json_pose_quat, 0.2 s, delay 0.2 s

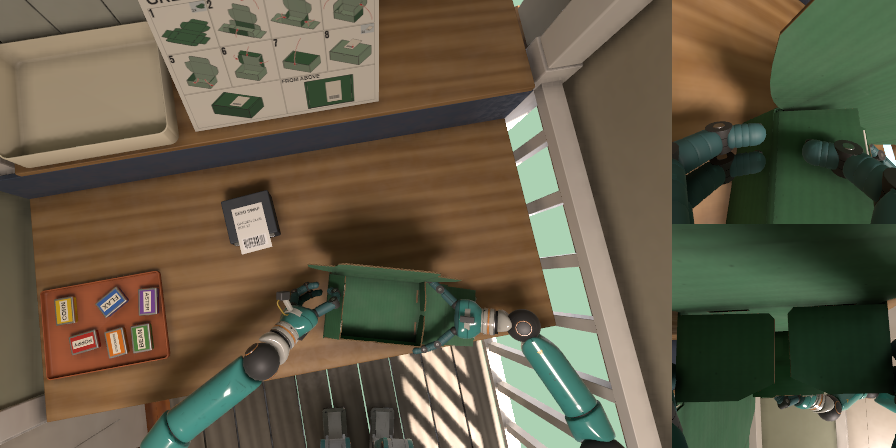R 554 -99 48, 9 92 -37, -100 10 0, 126, tips 0 -89 137, 12 87 138, -12 88 138. L 617 128 93, 62 -54 -57, -8 -77 64, 26, tips 0 22 129, 12 -21 131, -12 -21 131. Base. Camera 624 115 1089, 14 -1 -99, 0 -100 1
{"right": {"position": [0.554, -0.099, 0.048], "rotation": [0.415, -0.556, 0.614, 0.377], "gripper": 0.126, "thumb": [0.000, -0.089, 0.137], "index": [0.012, 0.087, 0.138], "middle": [-0.012, 0.088, 0.138]}, "left": {"position": [0.617, 0.128, 0.093], "rotation": [0.332, 0.884, 0.077, 0.321], "gripper": 0.026, "thumb": [0.000, 0.022, 0.129], "index": [0.012, -0.021, 0.131], "middle": [-0.012, -0.021, 0.131]}, "base": [0.000, 0.000, 0.000]}

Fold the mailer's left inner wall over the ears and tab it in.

{"right": {"rotation": [0.415, -0.556, 0.613, 0.377], "thumb": [0.000, -0.088, 0.137], "index": [0.012, 0.087, 0.139], "middle": [-0.012, 0.087, 0.139]}, "left": {"position": [0.624, 0.115, 0.083], "rotation": [0.185, 0.900, 0.032, 0.394]}}
